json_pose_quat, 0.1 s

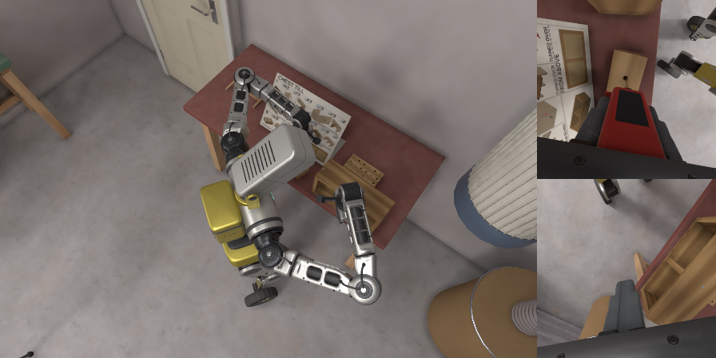R 329 -143 351, 0 0 -100, 22 98 0, 0. L 331 252 215, 1 1 -100, -94 -34 -1, 42. Base. Camera -41 -480 1580, 13 41 -90, 94 -33 -2
{"right": {"position": [0.329, -0.143, 0.351], "rotation": [0.001, -0.112, -0.994, 0.002], "gripper": 0.000}, "left": {"position": [0.331, 0.252, 0.215], "rotation": [0.004, -0.819, 0.574, -0.001], "gripper": 0.042}, "base": [0.000, 0.000, 0.000]}

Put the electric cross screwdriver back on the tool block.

{"left": {"position": [0.332, 0.249, 0.215], "rotation": [0.003, -0.819, 0.574, 0.001], "gripper": 0.032}}
